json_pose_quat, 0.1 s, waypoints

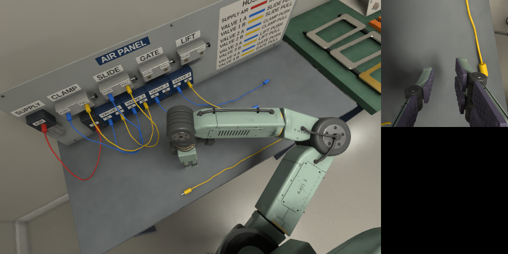R 533 -7 102, -6 2 -100, -94 33 7, 28. Base. Camera 338 38 753, 42 -15 -89, -48 -88 -8
{"arm": {"position": [0.533, -0.007, 0.102], "rotation": [0.020, 0.576, -0.817, -0.027], "gripper": 0.028}, "base": [0.000, 0.000, 0.000]}

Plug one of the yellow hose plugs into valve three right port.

{"arm": {"position": [0.508, 0.016, 0.097], "rotation": [0.029, 0.633, -0.772, -0.045]}}
